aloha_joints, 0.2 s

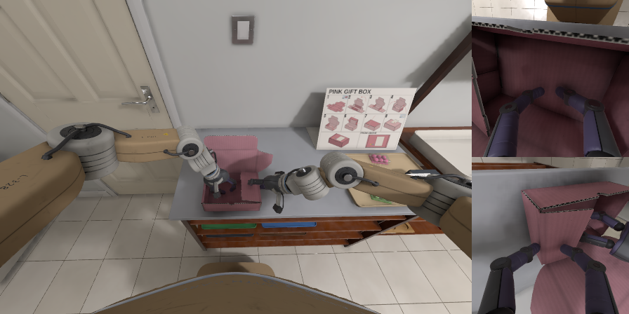R joints 55 35 -76 112 -48 -40 53, 409 -82 82, 43 46 -78, -2 87 50, 32, tips 0 -25 146, 0 24 146. L joints 78 8 -104 73 -54 -3 75, 420 37 22, 6 -30 -95, -19 93 -31, 17, tips 0 16 145, 0 -17 147. Torso joints 560. Base. Head 0 49. Camera 94 -2 607, 66 0 -75, 0 -100 0
[1.357, 0.137, -1.820, 1.270, -0.935, -0.057, 1.316, 0.13, 0.000, 0.016, 0.145, 0.000, -0.017, 0.147, 0.955, 0.613, -1.320, 1.961, -0.843, -0.695, 0.923, 0.26, 0.000, -0.025, 0.146, 0.000, 0.024, 0.146, 0.560, 0.000, 0.000, 0.000, 0.002, 0.850]

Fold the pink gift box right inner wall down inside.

[1.341, 0.138, -1.827, 1.259, -0.919, -0.058, 1.304, 0.26, 0.000, 0.032, 0.150, 0.000, -0.017, 0.147, 1.035, 0.466, -1.362, 1.897, -1.084, -0.794, 1.098, 0.27, 0.000, -0.025, 0.146, 0.000, 0.027, 0.147, 0.559, 0.000, 0.000, 0.000, 0.002, 0.850]
